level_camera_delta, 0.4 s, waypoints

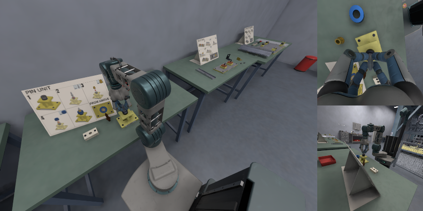R -225 494 465, 0 100 0, -46 0 -89, 21, tips 0 -19 157, 19 0 157, 0 21 157, -20 0 157. Base. Camera 628, 0 72 70, 100 0 0

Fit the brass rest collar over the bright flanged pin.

R499495500500500500515t500490500i510500500m500508500r491500500 B500500500
